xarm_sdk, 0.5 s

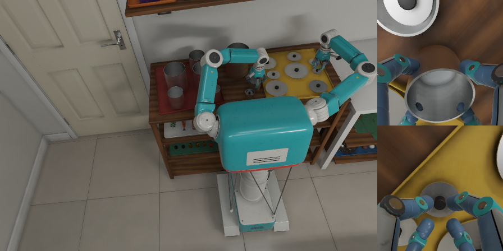R 498 -466 51, 0 -1 -100, 1 100 -1, 24, tips 0 -18 123, 18 0 123, 0 19 123, -18 0 123. L 433 -62 55, 12 4 -99, 8 100 5, 58, tips 0 35 122, 36 0 122, 0 -37 122, -36 0 122. Base. Camera -740 289 1267, 60 5 -80, -6 -99 -11
right.set_servo_cartesian([497.7, -466.2, 50.9, -179.6, -0.1, 179.7])
right.set_gripper_position(162)
right.move_thumb(0.0, -18.5, 122.9)
right.move_index(18.5, 0.0, 123.2)
right.move_middle(0.0, 18.9, 123.1)
right.move_ring(-18.5, 0.0, 123.2)
left.set_servo_cartesian([432.7, -62.2, 55.4, 177.3, 6.5, 174.9])
left.set_gripper_position(392)
left.move_thumb(0.0, 34.9, 122.2)
left.move_index(36.1, 0.0, 122.2)
left.move_middle(0.0, -36.7, 122.2)
left.move_ring(-35.8, 0.0, 122.3)
base.move(0.0, 0.0, 0.0)

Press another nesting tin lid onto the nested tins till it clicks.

right.set_servo_cartesian([498.8, -464.9, 24.1, -180.0, 0.1, 179.6])
right.set_gripper_position(159)
right.move_thumb(0.0, -18.6, 122.9)
right.move_index(17.8, 0.0, 122.8)
right.move_middle(0.0, 18.5, 123.2)
right.move_ring(-18.1, 0.0, 123.2)
left.set_servo_cartesian([432.5, -61.6, 53.9, 177.1, 6.5, 174.7])
left.set_gripper_position(294)
left.move_thumb(0.0, 2.3, 106.0)
left.move_index(-9.8, -2.0, 94.4)
left.move_middle(2.0, 9.3, 95.3)
left.move_ring(9.3, -2.0, 96.3)
base.move(0.1, 0.0, 0.0)
